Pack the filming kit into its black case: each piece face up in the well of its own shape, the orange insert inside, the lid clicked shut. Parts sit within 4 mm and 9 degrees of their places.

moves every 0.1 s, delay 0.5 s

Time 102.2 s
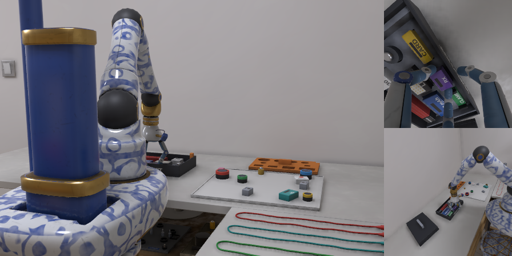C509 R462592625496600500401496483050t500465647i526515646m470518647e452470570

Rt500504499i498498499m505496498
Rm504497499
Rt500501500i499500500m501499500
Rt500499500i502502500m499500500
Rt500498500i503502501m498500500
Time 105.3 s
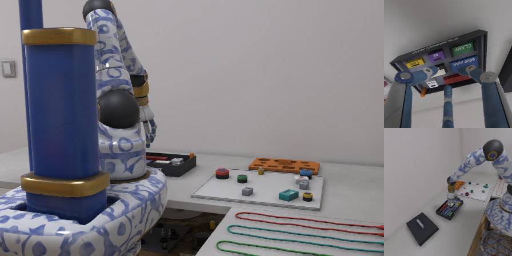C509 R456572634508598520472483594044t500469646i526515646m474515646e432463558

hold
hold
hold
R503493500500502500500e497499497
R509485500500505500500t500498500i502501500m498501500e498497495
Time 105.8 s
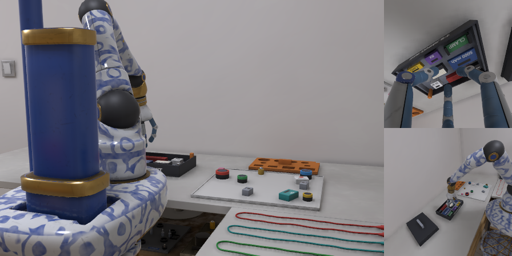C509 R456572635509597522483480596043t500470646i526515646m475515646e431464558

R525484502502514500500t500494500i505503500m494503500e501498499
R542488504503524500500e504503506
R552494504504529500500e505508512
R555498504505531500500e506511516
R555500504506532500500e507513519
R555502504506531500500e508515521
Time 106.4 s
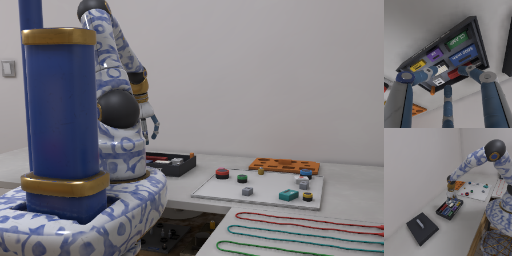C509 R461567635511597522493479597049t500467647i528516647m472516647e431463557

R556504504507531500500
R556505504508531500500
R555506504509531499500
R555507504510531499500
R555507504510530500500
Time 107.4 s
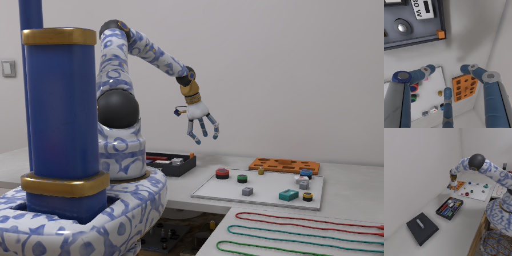C509 R518568640532592520581462544057t500463647i531518647m468518647e441478576

R554513503515528499500
R554515503515527499500
R553517504515526498500
R548519504514524498500
R534518502511517499500
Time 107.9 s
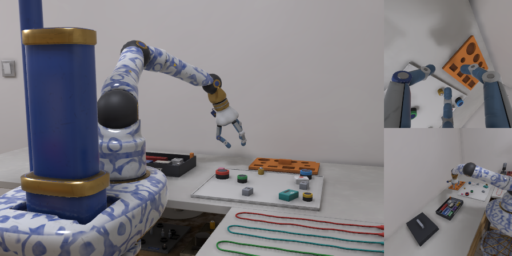C509 R551574643544588519589460481057t500463647i531518647m468518647e458496588

R519515501507509499500
R507508501504503499500
R502503501
hold
hold
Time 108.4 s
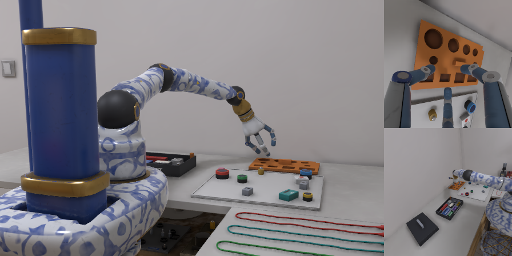C509 R577583644553583518570470436057t500463647i531518647m468518647e476514591

hold
hold
hold
R500499500
hold
hold
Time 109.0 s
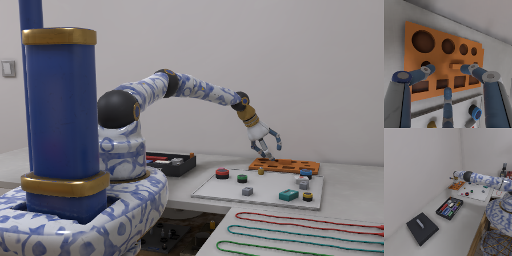C509 R579585645554582520568471433057t500463647i531518647m468518647e478516591

hold
R499504501500500499500
R498510502
R498514502
R499515501e499510501
R500512500e500509501
R499507500e499505501
R497503500500499500500e495502501
R493501502e492498501
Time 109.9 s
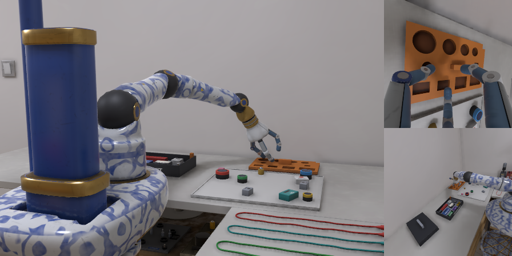C509 R578587646554582520568471433057t500463647i531518647m468518647e477517591

R485500503
R477500504
R471500506
R468500507
R467501507
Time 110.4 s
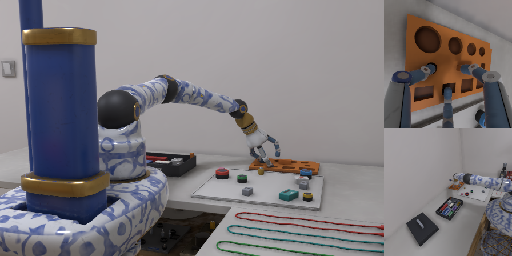C509 R577592646554581520569471433057t500463647i531518647m468518647e476520592

R466501507
R466501507t500499500
R466501507e469502501
R466500507e469503500
R467500507t500498500e472501499
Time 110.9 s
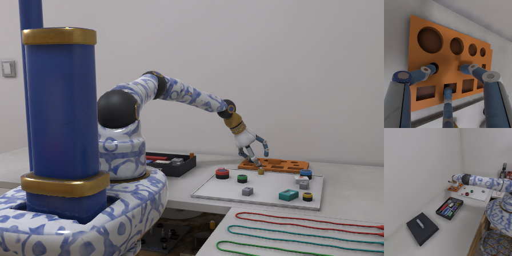C509 R563592649554581521569471433056t500464647i531518647m468518647e462517594

R471501506
R475501505t500498500
R482501503
R490500502
R497497501
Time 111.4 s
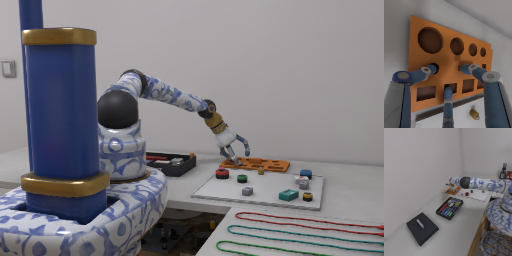C509 R545592652554581521569471433056t500464647i531518647m468518647e447516594

R500493501
R502490500500500499500
R502489500t500500501
R502489500498498500500t500501500
R502488500496494500500
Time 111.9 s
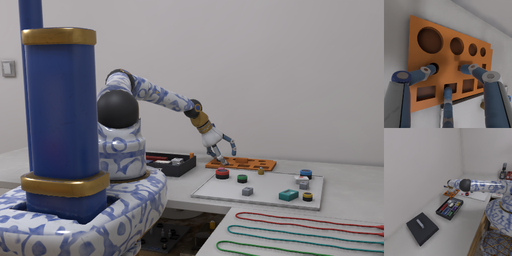C509 R535592654554581521569471433056t500464646i531518647m469518647e440516593

R504489500491485500500
R506490500485475501500
R508492501482468501500
R508493500482465501500t500503500i497498500m503499500
R508494500483465501500t500505500i495497500m505498500e527486496
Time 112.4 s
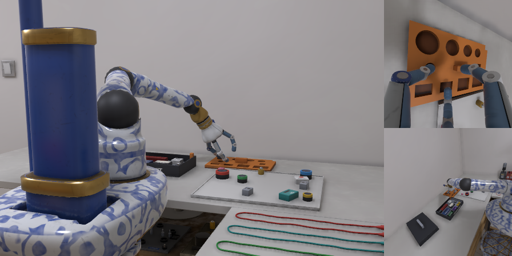C509 R535587654554582520570469435057t500463647i531518647m468518647e441512592

R508495501484464501500e527490496
R508496501485463501500t500502499i497498499m503498499
R508495500486464501500t500505499i493496498m507496498
R508495500488464500500t500501500i498499500m501499500
R508497500489463500500t500504500i495497499m504497499
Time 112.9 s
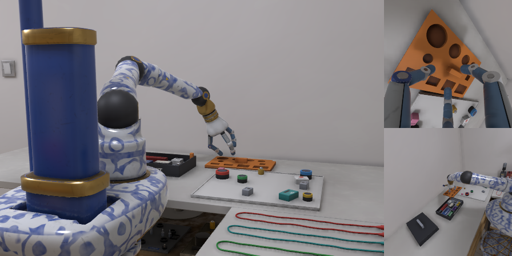C509 R539583654544587521590457489054t500465646i530517647m469518647e453503591

R509497500490462501500t500499501i503502501m498501501
R509497500491462501500m498501501
R509497501492461501500
R509498501493462500500e526509494
R509500500494463500500e524511494
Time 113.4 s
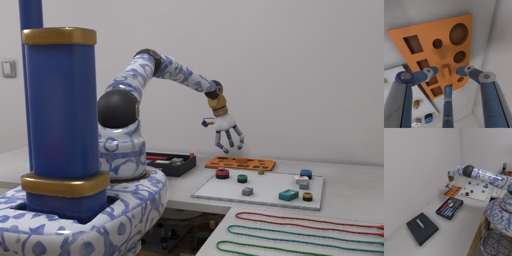C509 R543581654531593521573463558041t500470646i524514646m475514646e468499588

R507501500496466501500e524511494
R506502500497474501500
R504504500499484500500
R501502500500492500500
R500500499500497500500
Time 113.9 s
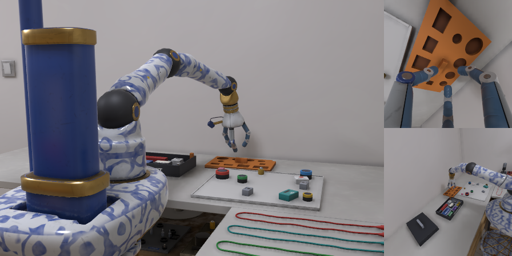C509 R547580655517596521521476595044t500470647i526515646m474515647e481500585

R500500500
hold
hold
hold
hold
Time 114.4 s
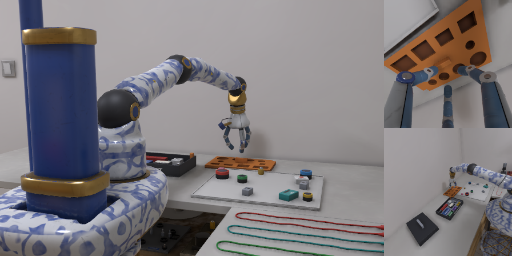C509 R549581654508598521481481596045t500470647i526515647m474515647e489505583

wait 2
R501506499
R501514498
R501521498500501499500
R501523498
R501519498
R501511499
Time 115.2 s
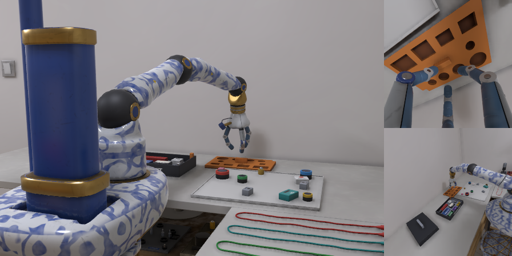C509 R549582655508598521481481596045t500470647i526515647m474515647e489505583

R500504500
R500501500
Rt500503500i498499500m503499500
Rt500505500i496498500m505498500
hold
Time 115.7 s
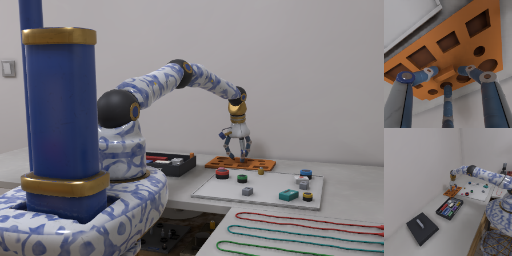C509 R550592654509597520481482597045t500470647i526515646m474515647e490509584

Rt500505500i496498500m504497500
Rt500505500i496497500m504497500
Ri500499500m504497500
Rt500505500i501500500m505497500
Rt500505500m505497500
Rm505497500
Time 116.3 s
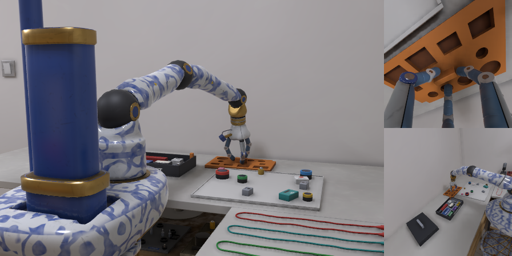C509 R549593654509597520481482597035t500475646i523514647m478513647e490509584

Rt500499500m505497500
Rt500499500m505497500
Rm505497500
Rt500504498i495498498m505497497
Rt500511495i486492494m513493492
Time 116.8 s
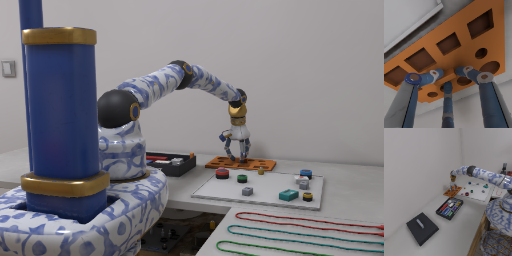C509 R550593654509597520481482597026t500481647i523513647m484509647e490509584

R500499500t500515493i482490491m517490488
R500491500t500513494i483491492
R499481500m515491490
R491468499t500513494i484491492m516490490
R482459498
R469460497t500515493i482489491m518489488
R458468495t500517491i480488489m520488486
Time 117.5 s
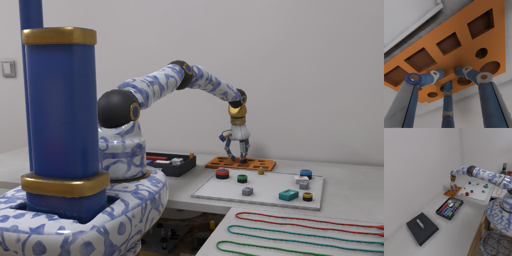C509 R550593654509597520482482597019t500483646i521512646m490506646e490508584

R450476494t500518491i479488489m521487485e458464494
R447481494
R447486494
R447490493
R445493493
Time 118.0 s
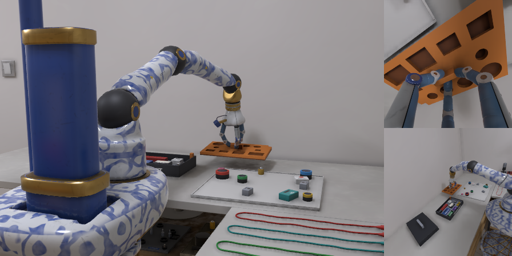C509 R540575653510597521482481596018t500483646i520511645m490506646e478491581

R445495493
R445497494
R445499493e466488488
R446502493
R447505494500501500500
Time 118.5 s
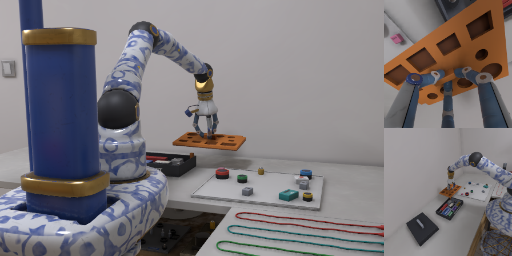C509 R512567649510597522482480596017t500484646i519511645m490506646e458475575

R450509494
R454513494
R467515496
R483514498
R494508498
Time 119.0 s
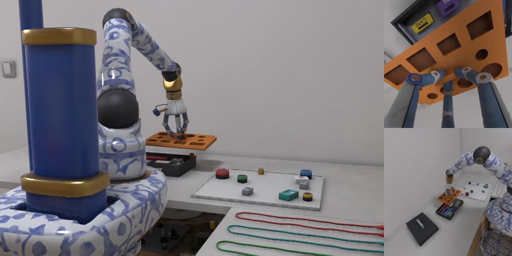C509 R482567645509597522483480596017t500484646i519511645m490506646e441469567

R498502499
hold
hold
hold
R500503499500500498500
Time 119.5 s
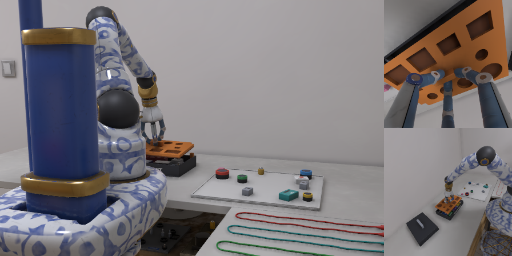C509 R465575643509597522483480597017t500484646i519511645m490506646e433469566

R499507498500500495500
R499508498501500495500m520487486
R500506498502500497500
R501505499
R499504500
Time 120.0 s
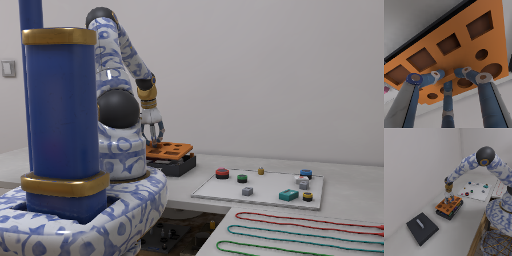C509 R464575643510597522483480597017t500484646i519511645m490506646e433469566

R497503499
R496501497t499518490
R497500498
R498501499
R499502500500500501500
